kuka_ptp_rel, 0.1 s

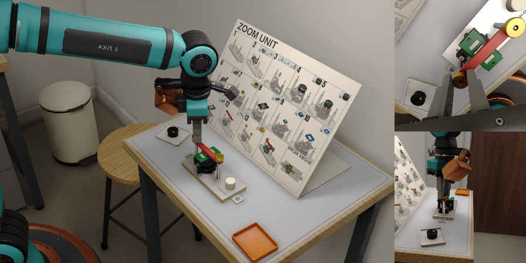R joints 30 -5 112 0 73 -167, 523 -265 93, 0 -1 -100, -68 -74 1, 20. Camera -97 -921 814, 54 57 -62, 72 -69 -1

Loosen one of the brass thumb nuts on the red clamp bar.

PTP_REL {A1 0.03, A2 -0.01, A3 -0.05, A4 0.21, A5 0.02, A6 11.39}
GRIP(30.3)
